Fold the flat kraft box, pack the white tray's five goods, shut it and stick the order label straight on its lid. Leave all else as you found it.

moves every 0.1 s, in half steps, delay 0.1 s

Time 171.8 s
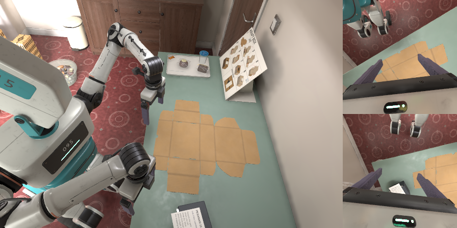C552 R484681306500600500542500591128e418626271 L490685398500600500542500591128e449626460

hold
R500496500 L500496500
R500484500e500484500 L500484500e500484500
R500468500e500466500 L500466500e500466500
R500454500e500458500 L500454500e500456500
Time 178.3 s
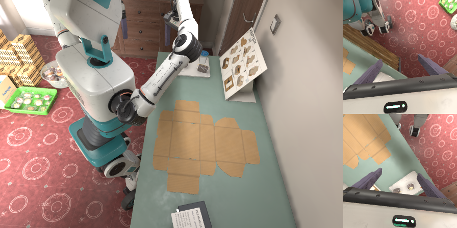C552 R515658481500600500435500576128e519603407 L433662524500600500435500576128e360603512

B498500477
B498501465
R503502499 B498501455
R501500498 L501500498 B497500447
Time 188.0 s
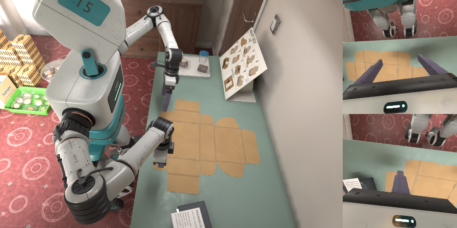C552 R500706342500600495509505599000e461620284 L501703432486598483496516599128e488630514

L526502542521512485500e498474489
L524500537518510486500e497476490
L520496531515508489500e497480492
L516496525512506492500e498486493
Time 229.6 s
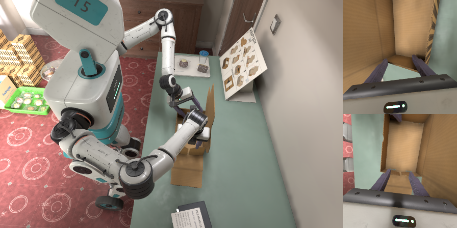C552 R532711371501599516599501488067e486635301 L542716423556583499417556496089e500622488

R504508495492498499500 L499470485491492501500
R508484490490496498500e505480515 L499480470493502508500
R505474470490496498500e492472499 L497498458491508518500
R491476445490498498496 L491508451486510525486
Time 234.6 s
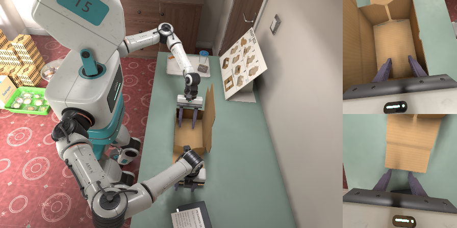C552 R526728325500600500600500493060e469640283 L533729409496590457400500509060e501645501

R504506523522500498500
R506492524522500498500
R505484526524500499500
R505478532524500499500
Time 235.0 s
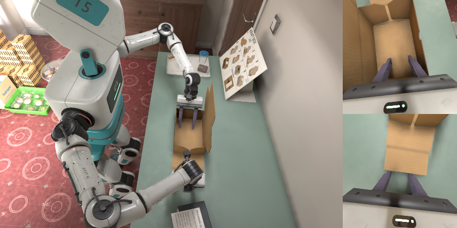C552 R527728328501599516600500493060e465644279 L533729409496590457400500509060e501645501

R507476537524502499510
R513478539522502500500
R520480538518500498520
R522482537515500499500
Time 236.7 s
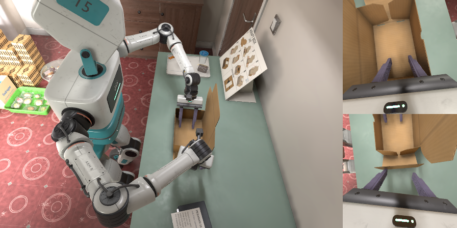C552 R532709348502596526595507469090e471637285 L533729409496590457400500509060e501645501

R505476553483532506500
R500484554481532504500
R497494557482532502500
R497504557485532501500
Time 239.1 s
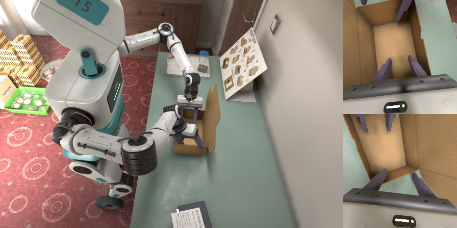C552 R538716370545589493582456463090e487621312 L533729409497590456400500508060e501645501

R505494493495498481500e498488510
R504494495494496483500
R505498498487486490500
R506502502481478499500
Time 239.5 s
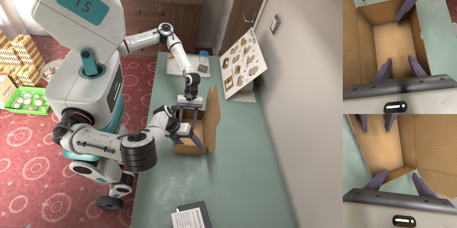C552 R537714370556582492577444468090e486620313 L533729409497590456400500508060e501645501

R504510500483480504500
R504518495487488506500
R504524491492494505500
R502532488493496506500
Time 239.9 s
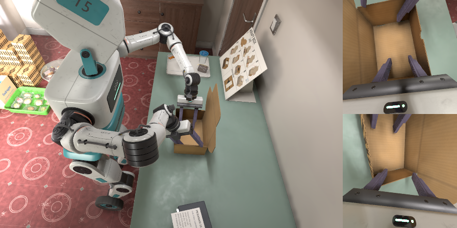C552 R538715372556583492581444483089e487619316 L533729409497590456400500508060e501645501

R501540487495498507500
R499548487497500507500
R499546487
hold
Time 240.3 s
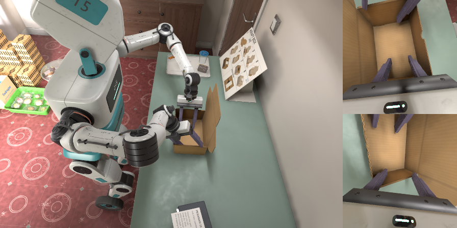C552 R538716372557582492580443484090e488620316 L533729409497590456400500508060e501646501

R497544486498500512500
hold
hold
R501516492502504507500e500498500 L497508503
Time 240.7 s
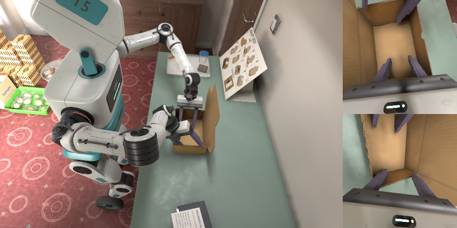C552 R538717372557582491580442484090e488620316 L533729409497590456400500508060e501646501

R501488496507508505500e491486496 L495484502506500502500
R502464501508510512500 L495460502
R499444508509506521500 L498442499501498498500e491462507
R496442509509502531500 L500444500501496498500
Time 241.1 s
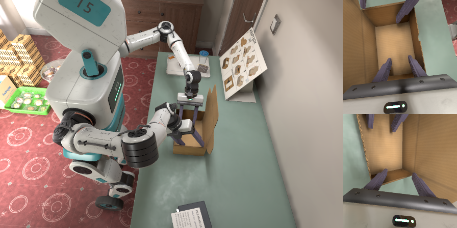C552 R538711372552585492582447478090e486617315 L533723409496591458400499507060e500643501

R495448507509494538487 L501446503500496500500
R492456486502472529500 L501438515503492503500
R490462464493448517474 L500434534508486507495
R491466451489436511500 L500462566513474511500
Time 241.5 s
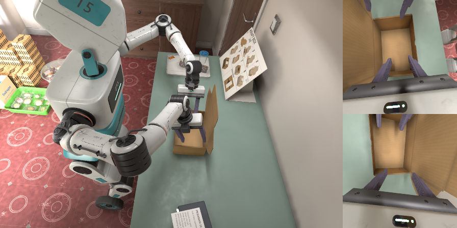C552 R537700371532595501594468490077e481615308 L533709412498591459400498501060e498635503

R492472450487434510483 L501494597518464515491
R491478451487434510500 L499508611519462516500e464484542
R490480449487436510492 L499508613521462517487
R491486447487436510500 L499508613521462519500
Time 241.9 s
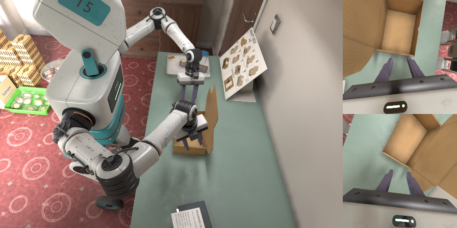C552 R535693360523597506589476539042e475618297 L532707433497595470404489474047e491631511

R492492450487436510496e488512480 L499510613521460519495
R490496453487436510500e492510486 L501508614521460517500
R490498453487434510496e495512490 L499508613521462517496
R493502452489434511500e498512493 L499508613521462517500
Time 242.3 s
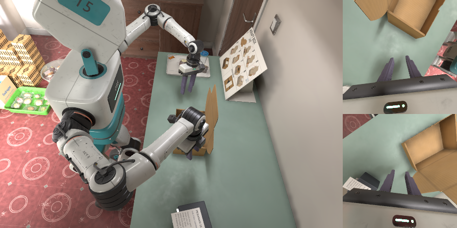C552 R532691348512599506560487579033e471621291 L532708459491598483419482444038e484630519

R493504452489436511496 L501508612521462517496
R493506452487436510500 L501508612521462517500
R494508455487440510500 L499508613521460517496e494516510
R496508473493464506500 L499508613521462517500
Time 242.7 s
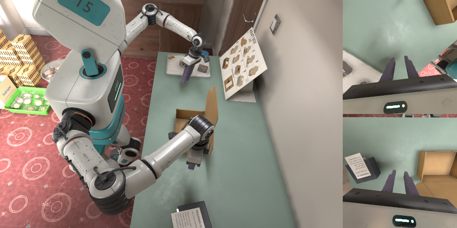C552 R531692338502600502516498599030e471624289 L532710484481598493442483420030e480632523

R497504490497488501500 L499508611521462519496
L499508611521462519500
L501508614521462517496
L501508614522462515500
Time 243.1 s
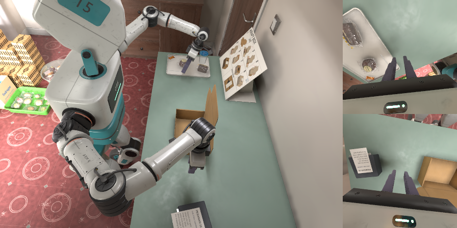C552 R530693335500600500505500600030e471625289 L531711509468595500471490405022e480635523

L501508603522464515500
L501504563513478510500
L501502520
R500500500
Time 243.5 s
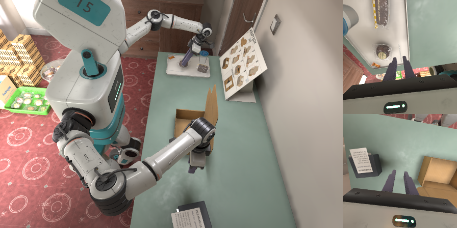C552 R530693335500600500505500600030e471625289 L531712526459591502493499400022e485638520

hold
B499500500
B492500500
B482500500
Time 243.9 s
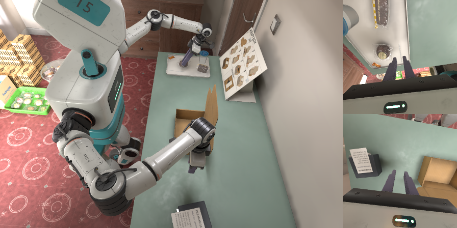C552 R530693335500600500505500600030e471625289 L531712526459591503492500400022e484638520

L497498501 B477500500
B484500500
hold
hold
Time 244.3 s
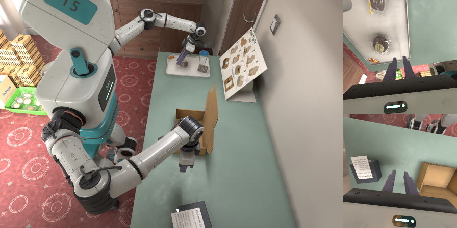C552 R522692336501600500505500600030e463625290 L523712527460592503492500400022e477638521

hold
hold
hold
hold
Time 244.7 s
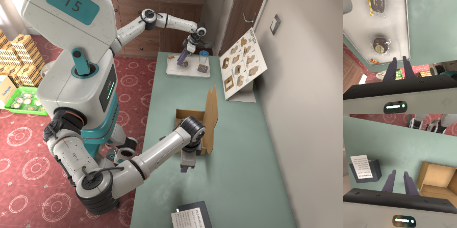C552 R523693336500600500505500600030e464625290 L524712527460591503492500400022e477638521

L501530498
L500558496
L500568496
L501564496
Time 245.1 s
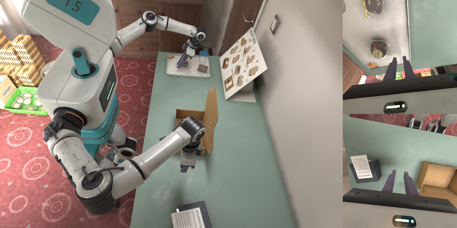C552 R523693336500600500505500600030e463625290 L524720526459591503492500400022e478641520

L501542498
L500518500e501516503
Le499508504
L500502500
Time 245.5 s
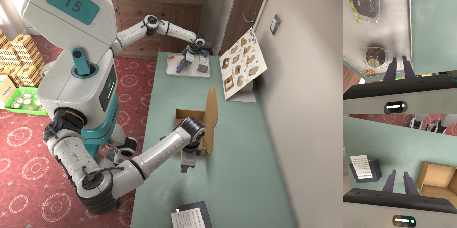C552 R523693336500600500505500600030e463625290 L524728526459591503492500400022e479645520

hold
L500500500500500500478
hold
hold
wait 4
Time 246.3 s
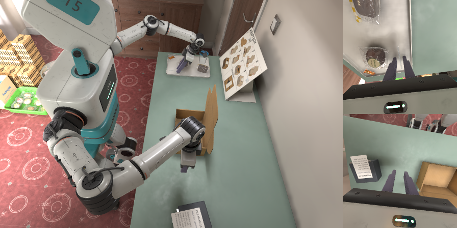C552 R523693336500600500505500600030e463625290 L524728526459591503492500400021e479646520

hold
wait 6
L498498499
hold
hold
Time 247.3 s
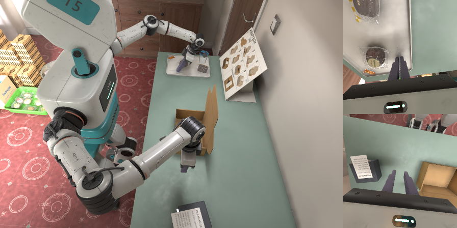C552 R523693336500600500505500600030e463625290 L524728526459591503492500400004e479645520

hold
L500486500
L499470497500504500500
L502456477500520500500
L505452455502540501500
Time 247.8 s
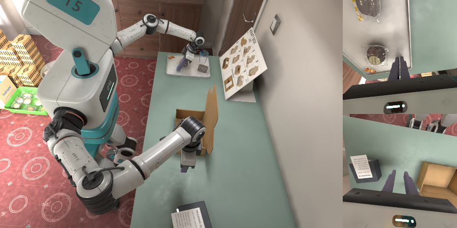C552 R523693336500600500505500600030e464625290 L524725526460591503491500400004e478644521

L507464432502556501500
L510480418499566502500
L511486412499570502500
L511486412497570501500
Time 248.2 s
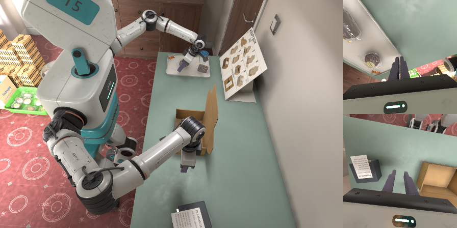C552 R523693336500600500505500600030e464625290 L525717512464591520452501412004e479638519

L511488412497570501500
L511488412500570500500
L511488412500570500500
L511488412497568501500e518474464
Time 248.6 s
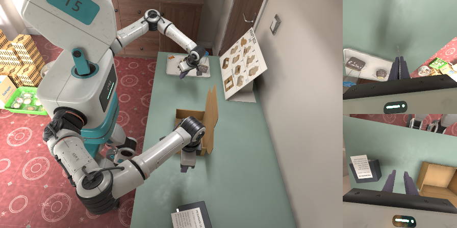C552 R523693336500600500505500600030e464625290 L528714492480591536413500451004e484634513

L511488412497568501500e518478464
L511486412500570500500e518484466
L510488414500570500500e516484465
L510488414497570501500
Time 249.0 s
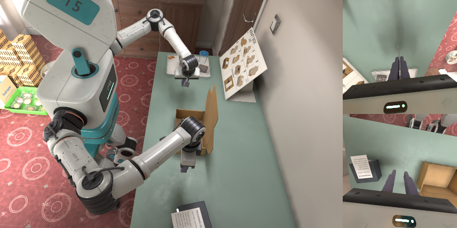C552 R523693336500600500505500600030e464625290 L530711472501591541400500503004e488630504

L511488412497570501500
L511488412500570500500
L511486412500570500500
L511486412498570499500
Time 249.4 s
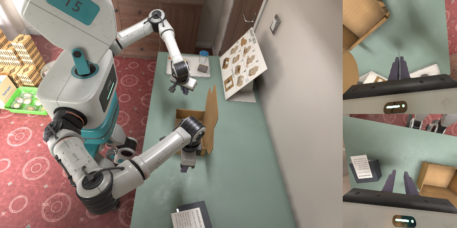C552 R523693336500600500505500600030e463625290 L532708453522591534417499555004e491627497

L511488412498570499500
L511488412500570500500e506490479
L512490414499570502500e505492483
L510494418497568501500
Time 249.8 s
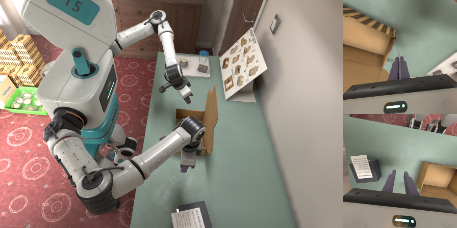C552 R523693336500600500505500600030e464625290 L535705433537591518458499591004e493625492

L507518432498558499500
L506546451498544499500
L503580475500528500500
L500598494500514500500
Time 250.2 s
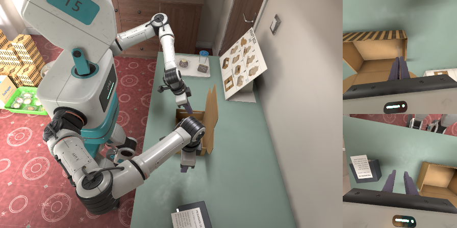C552 R523693336500600500505500600030e463625290 L537709418540591500500500600004e495629489

L498582499498506499500
L500554500
L500528500
L500512500500500500510
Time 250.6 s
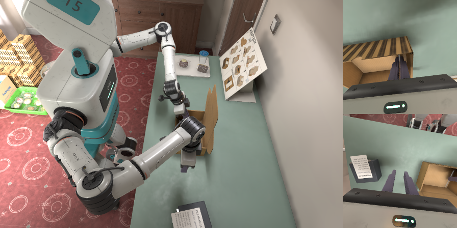C552 R523693336500600500505500600030e463625290 L537727417540591497507500600004e498638488

L500504500500500500509
hold
hold
hold
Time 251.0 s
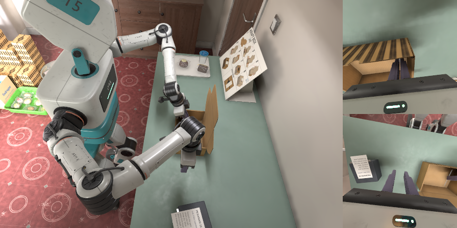C552 R523693336500600500505500600030e463625290 L537728417540591497507500600014e498639488

hold
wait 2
L500446500
L499396502500498500500
L497384507501498503500e477436515
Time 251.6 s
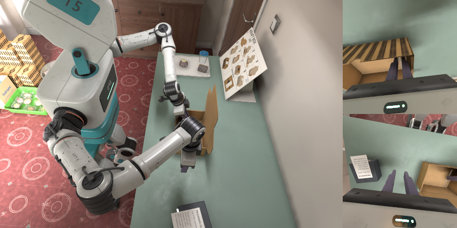C552 R523693336500600500505500600030e463625290 L537724417540591497507500600013e497637489

L497400518501496503500
L494432547499492504500
L489468577499488508503
L486496602498486510500
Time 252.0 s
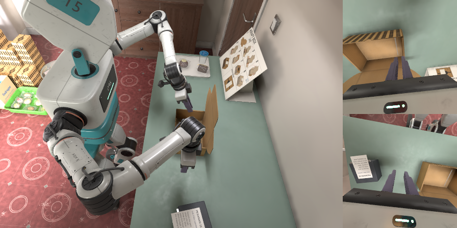C552 R523693336500600500505500600030e463626290 L536702422539592498504501600013e492626495

L484512614498484510497
L484516618498484510500e442520587
L483514620498484510493e436522580
L481516619498484510500e432530576
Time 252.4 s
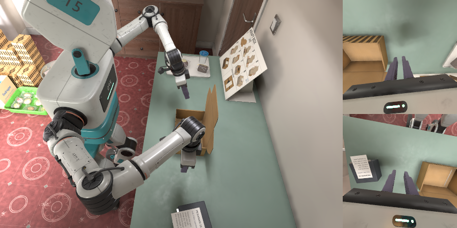C552 R523693336500600500505500600030e463625290 L533703446532595500492503600016e480629514

L481516619498484510500e429532567
L482516618498484510500e428530558
L482514618500484511500
L482516618500484511500
